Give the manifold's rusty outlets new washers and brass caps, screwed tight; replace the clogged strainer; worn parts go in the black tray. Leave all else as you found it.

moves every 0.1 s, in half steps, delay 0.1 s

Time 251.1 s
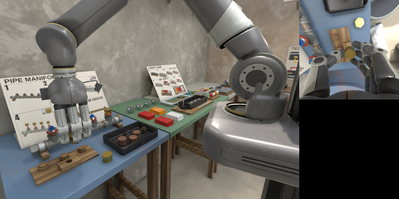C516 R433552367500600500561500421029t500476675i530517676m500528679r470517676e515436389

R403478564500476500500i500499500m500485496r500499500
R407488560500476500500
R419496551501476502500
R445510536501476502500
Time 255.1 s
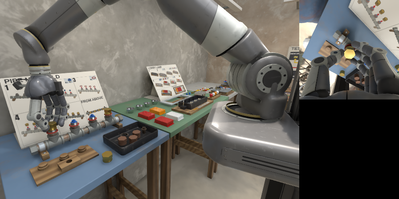C516 R407555384500600500520500598028t500475676i530515676m500526678r470515676e496448365

R502500503500610500500
R502502503500608500500
R501502502502608499500
R501502502502608499500m500488497
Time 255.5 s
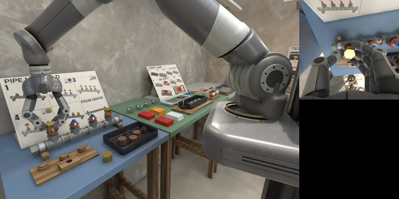C516 R407555384499600500591501541028t500475676i530515676m500526678r470515676e495450356

R503502501500576500500t500505499m500494499e497506483
R503502501500532500500t500499500m500500499
R503502501499504498500t500498500i500502500m500501500r500502500
R503502501499490498500t500497500i500504500m500503500r500504500
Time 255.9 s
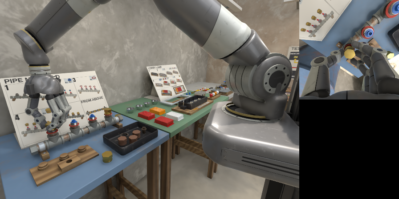C516 R407555384500600500600500497030t500473676i530515676m500527678r470515676e494451354

R502500499500458500500t500496500i500505500m500504500r500505500
R500500500500420500500t500491499i500513501m500509500r500513501
R500500500500398500500t500491499i500513501m500506499r500513501
R500500500500392500500t500492499i500511502m500502500
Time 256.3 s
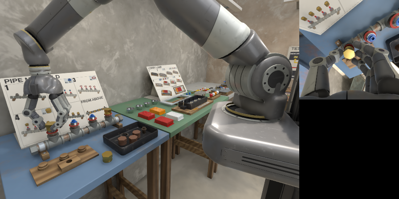C516 R407555384500600500596500529039t500469677i530521676m500531678r470521676e495450356

R500498500500392500500t500498500i500506501r500506501
R500498500500392500500t500501500i500503501
R500500500500394500500i500502500
R502500499498394501500
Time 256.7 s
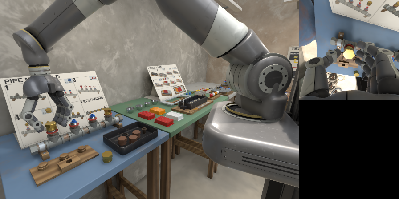C516 R407555384500600500543500590047t500463676i530531678m500533678r470532678e496448363

R500500500498392501500i500501500r500501500
R501500502500392500500
R500500500500394500500
R500500500500394500500
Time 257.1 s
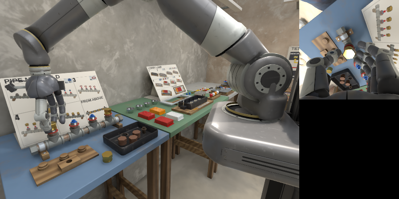C516 R407555384500600500454500589046t500464676i530533678m500533678r470533678e497448371

R500498500500392500500
R500500500500392500500
R500500500500394500500
R501500502499396498500
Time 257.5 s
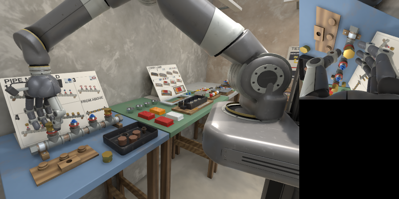C516 R407555384499600500403499526046t500464676i530533678m500533678r470533678e498448377

R500500500500398500500
R500500500500398500500
R502500499500398500500
R501500502500398500500
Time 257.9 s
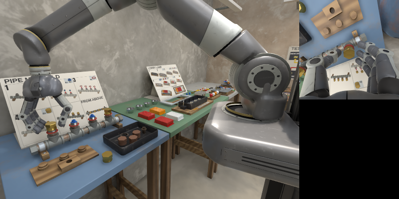C516 R407555384500600500409500458046t500464676i530533678m500533678r470533678e499449381

R500500500500398500500
R500500500500398500500
R500500500500398500500
R500500500500398500500t500506500i500495500m500495500r500495500
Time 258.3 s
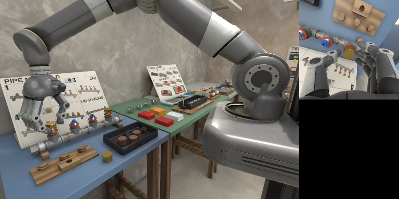C516 R407555384500600500465500406046t500464676i530533678m500533678r470533678e499450386

R500500500500398500500t500510500
R500500500500404500500t500505500m500495500e500510525
R500500500500442500500t500505500i500496500m500495500r500495500
R500500500500480500500t500503500i500496500m500495500r500495500
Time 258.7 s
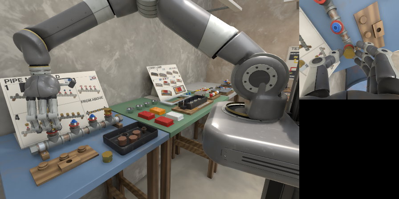C516 R407555384500600500540500408035t500471676i530528678m500529678r470529678e499452391

Rt500501500i500501500m500499500r500501500
Rt500503499i500500499m500498499r500500499
R500500500500508500500t500509497i500497499m500496498r500498499
R500498500500546500500t500516494i500492498m500492497r500493498
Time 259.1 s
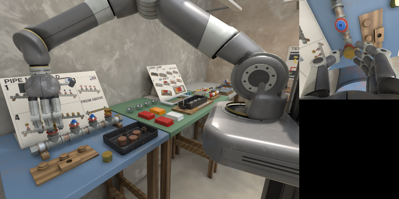C516 R407555384500600500548500412031t500472676i530527677m500526678r470527677e499452392

R500496500500584500500t500524490i500488497m500487496r500488497
R502496499500600500500t500524490i500490497m500485495
R501496497500604500500t500522491i500493498m500483495r500492498
R500496496500604500500t500517494i500498500m500483496r500497500
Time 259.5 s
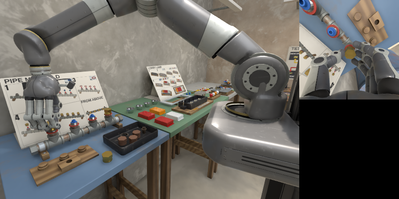C516 R407555385500600500488500401027t500478674i530515674m500528678r470516675e499450388

R499496494500604500500t500513496i500502501m500487497r500501501
R497496495501604502500t500507498i500505502m500489498r500505502
R497496495503604501500t500505499i500506502m500491498r500507502
R496496498502604499500t500503499i500506502m500493499r500507502
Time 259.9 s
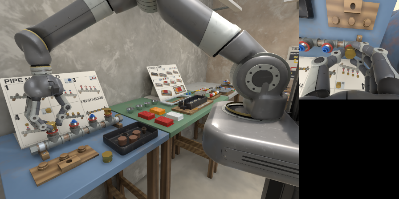C516 R407555384500600499427500432028t500476675i530516675m500527678r470515675e499449384

R497498499500604500500t500502500i500505502m500494499
R497498499500604500500t500502499i500504501m500496499r500504501
R498498501500604500500
R498500501500604500500t500502499i500502500e498498480
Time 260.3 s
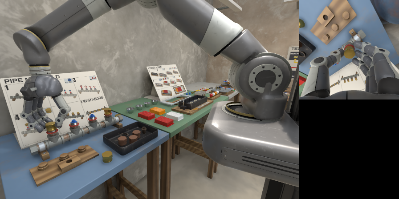C516 R407555384500600500401500514030t500473676i530523677m500526679r470523677e498448376

R500500500501604502500t500505498m500496499
R500500500500604500500t500508498i500499500m500495499r500499500
R500500500500604500500t500511496i500496499m500493498r500497499
R498500501500606500500t500512496m500492498r500496499
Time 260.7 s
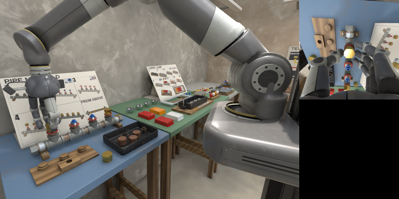C516 R407555384500600500441500581029t500474676i530523677m500526678r470523677e497447371

R498498501500608500500t500511497r500497499
R499500503500608500500t500509497
R499500503502608499500t500508498i500501500m500493498r500501500
R499500503502608499500t500506498m500494498
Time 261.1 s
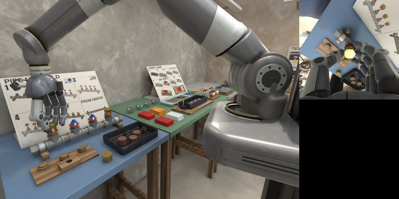C516 R407555384500600500519500598028t500475676i530520677m500526678r470520677e496448364

R499500503500608500500t500505499i500502501m500495499r500502501
R502498503500608500500t500504499
R502500503500608500500t500505499m500494499
R501500502500608500500t500505498m500495499r500501500
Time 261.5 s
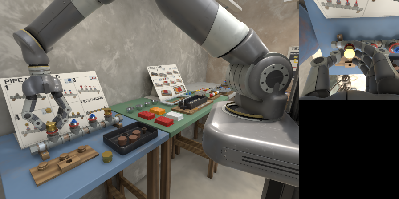C516 R407555384500600499586500552029t500474676i530522677m500526679r470522677e495449357

R501500502502598499500t500503499m500497499
R501500502502558499500t500501500m500499500
Rt500499500i500501500m500501500
R503500501500498500500t500498500i500503500m500502500r500502500
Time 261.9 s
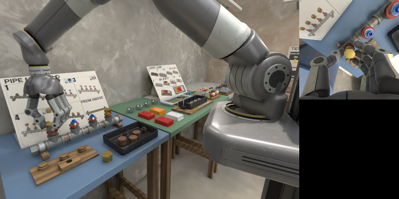C516 R407555384500600500600500497030t500473676i530522678m500527679r470523677e494451353

R501500502500482500500t500496500i500504500m500504500r500504500
R500500500500444500500t500495500i500505500m500505500r500505500
R500500500500408500500t500492499i500508500m500505499r500508500e508488535
R502500499500394500500t500494499
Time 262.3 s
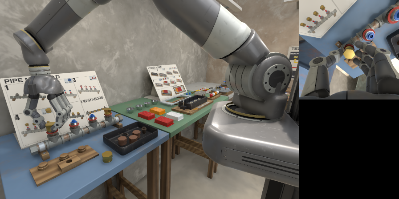C516 R407555384500600500598500517037t500470676i530526678m500530679r470526677e494450355

R501498502500392500500t500497500r500505501
R500500500498392501500t500499500
R499500498498392501500
R500500500500394500500
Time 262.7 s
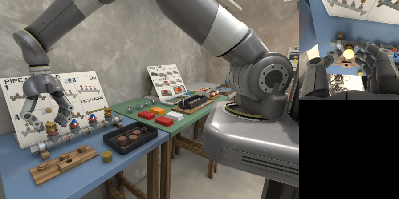C516 R407555384500600500554500584045t500465676i530532678m500533678r470532678e496448363

R500498500500394500500
R500498500500394500500
R501500502500394500500
R500500500500392500500
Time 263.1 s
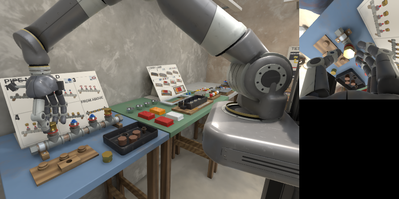C516 R407555384500600500466500594045t500465676i530532678m500533678r470533678e497447370

R500500500500392500500
R500500500499392498500
R501500502499394498500
R500500500500394500500
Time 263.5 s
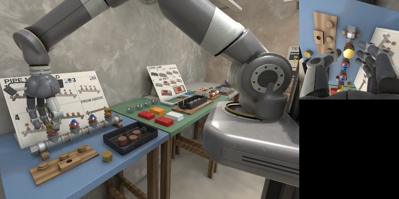C516 R407555384500600500407500538045t500465676i530532678m500533678r470533678e498448377

R502500499500396500500
R502500499500398500500
R500500500500398500500
R500500500500398500500
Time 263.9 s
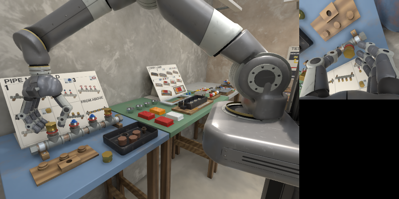C516 R407555384500600500408500460045t500465676i530532678m500533678r470533678e499449382

R500500500500398500500
R500500500500398500500
R500500500500398500500
R500500500500398500500t500501500r500499500
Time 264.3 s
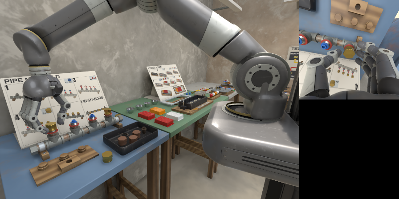C516 R407555384500600500455500411045t500465676i530532678m500533678r470533678e499449386

R501500502500398500500t500505500i500496500m500491500r500495500
R500500500500398500500m500490500
R500500500500418500500t500505500m500495500r500495500
R500500500500458500500t500505500i500496501m500496500r500495500
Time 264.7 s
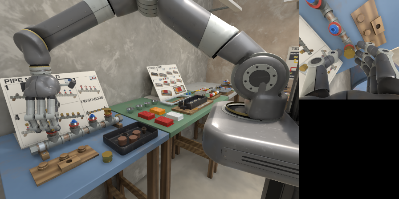C516 R407555384500600500538500408035t500468676i530529678m500526678r470529678e500452391

Rt500505500i500496501m500501500r500495500
Ri500496500
Rt500503499i500499499m500498499r500498499
R500500500500520500500t500512496i500495498m500492498r500495498
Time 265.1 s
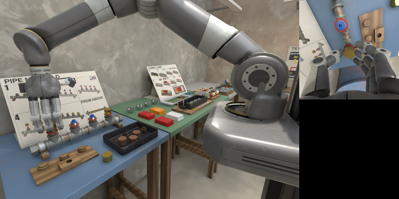C516 R407555384500600500548500412032t500472676i530526678m500527678r470524678e500452392

R500500500500562500500t500519492i500492497m500488497r500491497e498498492
R500498500500594500500t500518493i500493498m500489497r500493498
R501498497500602500500i500494499m500487497r500494499
R501498497500604500500t500513496i500498500r500498500
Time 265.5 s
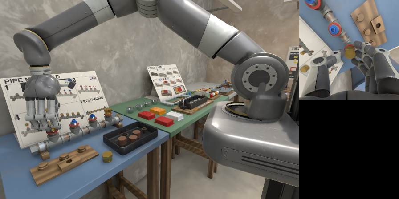C516 R407555385500600500509500400028t500476675i530519676m500527678r470517676e499451390

R500498496500604500500t500511497i500500501m500489498r500500501
R498498497500604500500t500507498i500503501m500490498r500503501
R499498498500604500500t500505498i500504501m500492498r500504501
R499498498500604500500t500504499i500505501m500493499r500504501
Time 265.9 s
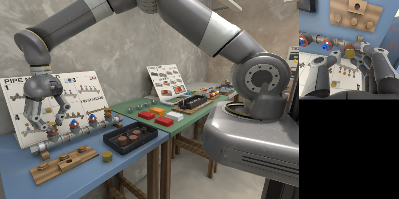C516 R407555384500600500435500424028t500475675i530518676m500527678r470516676e499449385

R497500499502604499500t500503499m500494499r500504501
R497500499502602499500i500503501
R500500500500602500500
R500500500500604500500t500507498i500499500r500499500
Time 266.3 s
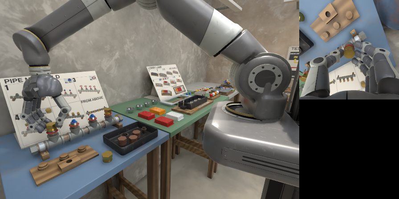C516 R407555384500600500400500492029t500473676i530523677m500525679r470520677e498448379

R500500500500604500500t500509497m500494498
R500500500500604500500
R500500500500604500500t500508498m500493498e498498480
R499500503500604500500t500507498
